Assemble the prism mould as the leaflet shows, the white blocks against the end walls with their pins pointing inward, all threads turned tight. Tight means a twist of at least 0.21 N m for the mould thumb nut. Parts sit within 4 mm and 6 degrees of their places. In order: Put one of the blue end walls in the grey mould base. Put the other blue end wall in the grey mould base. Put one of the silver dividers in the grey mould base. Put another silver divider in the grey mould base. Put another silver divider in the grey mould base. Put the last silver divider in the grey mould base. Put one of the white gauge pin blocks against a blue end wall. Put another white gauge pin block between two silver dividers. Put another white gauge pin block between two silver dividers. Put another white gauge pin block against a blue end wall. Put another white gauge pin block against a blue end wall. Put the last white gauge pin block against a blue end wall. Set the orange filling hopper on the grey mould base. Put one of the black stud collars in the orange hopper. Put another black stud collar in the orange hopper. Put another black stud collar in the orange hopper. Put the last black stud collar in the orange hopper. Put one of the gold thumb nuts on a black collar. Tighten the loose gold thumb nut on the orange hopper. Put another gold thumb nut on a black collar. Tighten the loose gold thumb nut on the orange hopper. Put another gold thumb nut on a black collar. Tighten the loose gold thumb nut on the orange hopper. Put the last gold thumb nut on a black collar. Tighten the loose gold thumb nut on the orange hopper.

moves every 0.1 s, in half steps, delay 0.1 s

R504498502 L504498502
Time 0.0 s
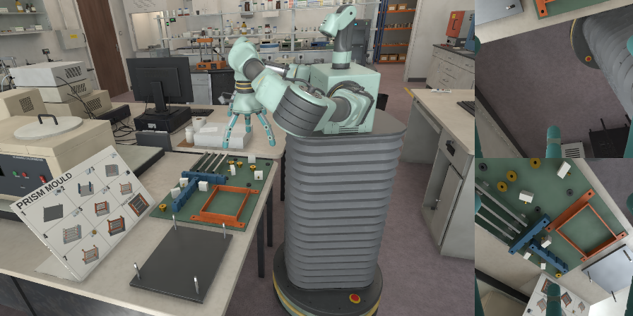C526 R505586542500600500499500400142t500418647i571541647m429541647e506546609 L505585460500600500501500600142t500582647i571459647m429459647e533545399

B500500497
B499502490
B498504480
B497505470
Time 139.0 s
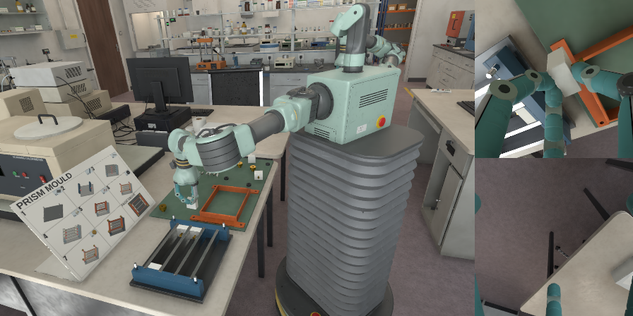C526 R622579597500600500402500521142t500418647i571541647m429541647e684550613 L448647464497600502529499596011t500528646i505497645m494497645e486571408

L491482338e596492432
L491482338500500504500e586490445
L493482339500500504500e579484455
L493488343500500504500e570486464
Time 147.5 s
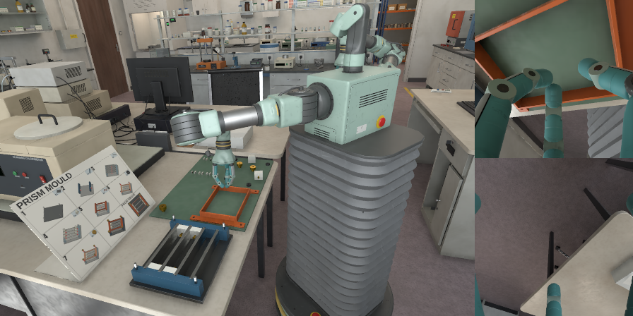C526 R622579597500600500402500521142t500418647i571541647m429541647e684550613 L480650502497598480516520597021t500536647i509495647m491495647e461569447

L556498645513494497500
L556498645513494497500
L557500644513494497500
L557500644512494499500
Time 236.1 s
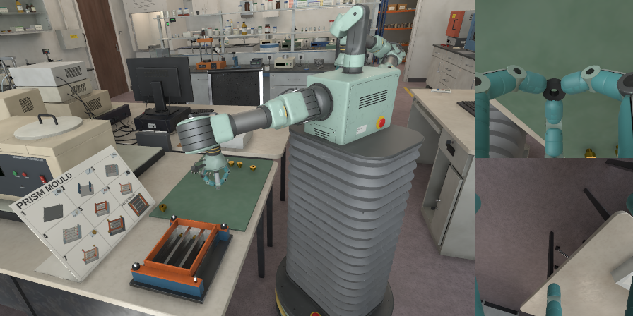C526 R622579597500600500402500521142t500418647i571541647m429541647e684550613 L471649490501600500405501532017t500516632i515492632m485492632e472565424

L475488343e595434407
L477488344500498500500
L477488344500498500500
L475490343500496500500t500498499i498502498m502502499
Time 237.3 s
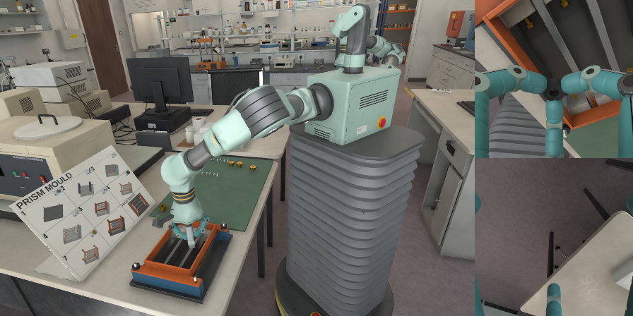C526 R622579597500600500402500521142t500418647i571541647m429541647e683550613 L458644410500600500404500528017t500516632i515492632m485492632e512544394

L494502454
hold
hold
hold
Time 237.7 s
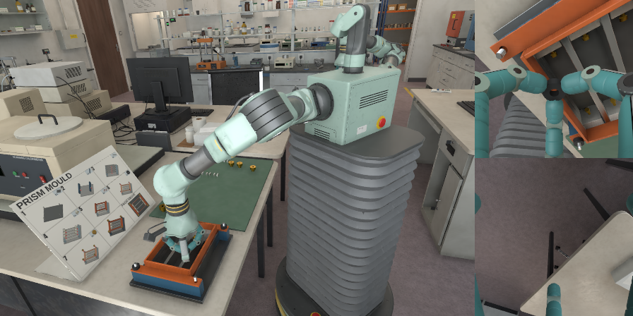C526 R622579597500600500402500521142t500418647i571541647m429541647e683550613 L457645400500600500404500528017t500516632i515492632m485492632e514545393

hold
hold
L503498499500498500500 B500501504
B501503518
B503505533
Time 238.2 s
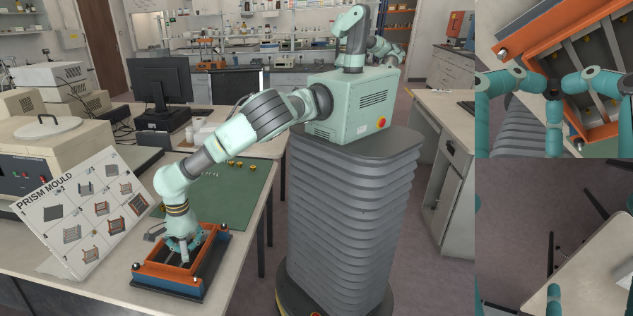C526 R622579597500600500402500521142t500418647i571541647m429541647e683550613 L457645400500600500404500528017t500516632i515492632m485492632e514545393

B503505538
B503504528
hold
hold
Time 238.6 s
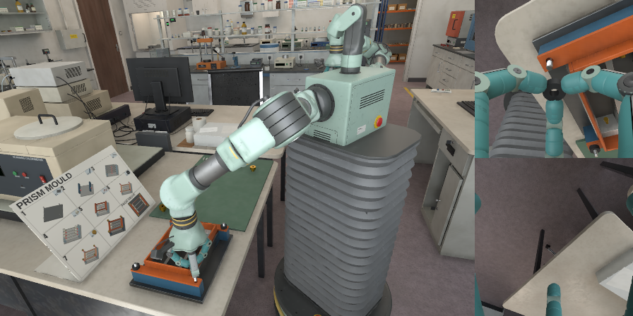C526 R610579599500600500401500512142t500418647i571541647m429541647e670550621 L464645387500600500402501518017t500516632i515492632m485492632e521545385

hold
Li497501499
hold
hold
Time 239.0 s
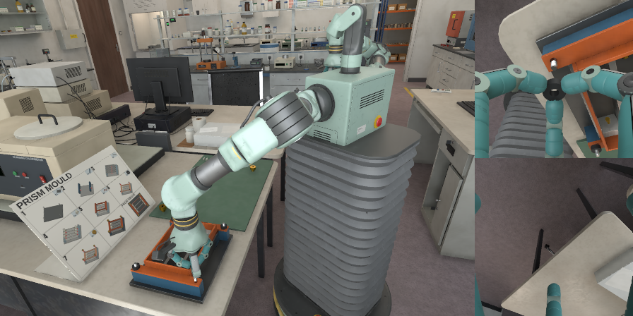C526 R611579599500600500401500512142t500418647i571541647m429541647e670550621 L465645387500600500402500518017t500516632i515492632m485492632e522545385

hold
hold
L503496499
hold
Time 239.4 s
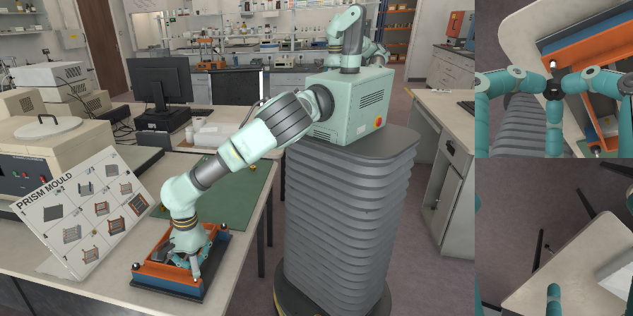C526 R610579599500600500401500512142t500418647i571541647m429541647e669550621 L464645387500600500402500518017t500516632i515492632m485492632e521545385

hold
Li497502498m503502498
L503502499
L501512498
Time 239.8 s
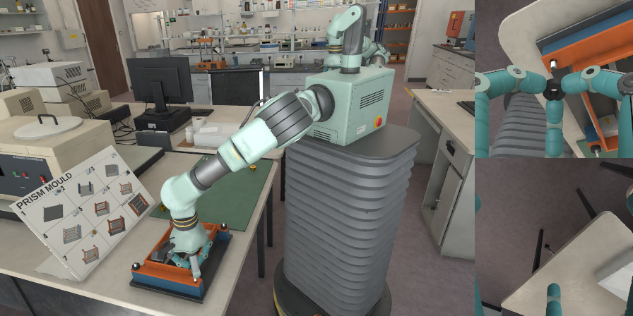C526 R610579599500600500401500512142t500418647i571541647m429541647e669550621 L464645387500600500402500518017t500516632i515492632m485492632e521545385

L501522498
L502528496m504502498
L502530496
L500528496502500501500
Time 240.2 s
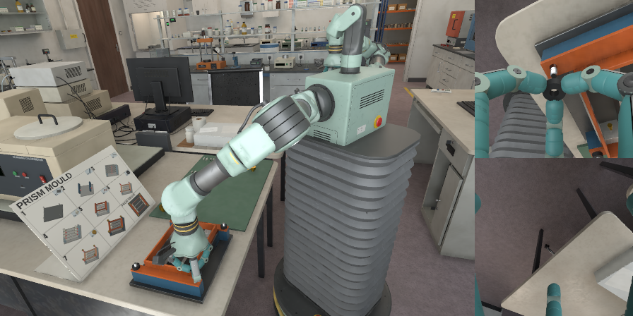C526 R610579599500600500401500512142t500418647i571541647m429541647e669550621 L464649386500600500402500518017t500516632i515492632m485492632e520547385

L502524496i497503498
L501518498t500497499
L503514499
Li496502498
